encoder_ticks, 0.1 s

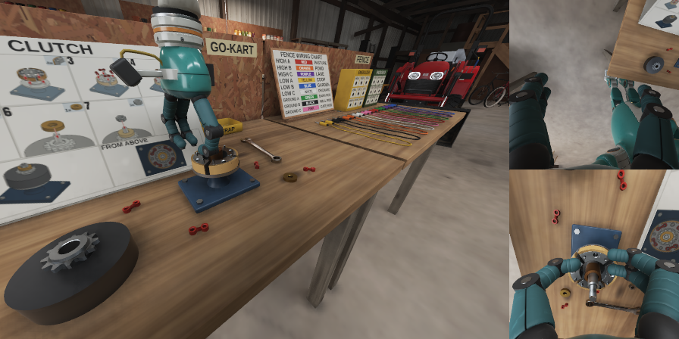R joints 87 66 -74 111 92 -81 62, 436 -190 93, 1 4 -100, 100 3 1, 35, tips 0 -26 129, 12 25 130, -12 26 131. L joints 131 80 -88 77 -64 115 -62, 445 355 426, 0 0 -100, 0 -100 0, 126, tips 0 75 145, 12 -74 147, -12 -74 147. Torso joints 474. Base. Head -46 30. Camera 171 -65 211, 60 -62 -50, -72 -70 0
3033,2797,1206,3313,3093,1125,2755,35,0,-26,129,12,25,130,-12,26,131,3538,2953,1049,2919,1317,3354,1347,126,0,75,145,12,-74,147,-12,-74,147,474,0,0,2048,1526,2386

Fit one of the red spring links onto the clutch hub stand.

3039,2789,1214,3324,3103,1110,2633,29,0,-24,128,12,24,130,-12,24,130,3538,2953,1049,2919,1317,3354,1347,126,0,75,145,12,-74,147,-12,-74,147,474,0,0,2048,1526,2386
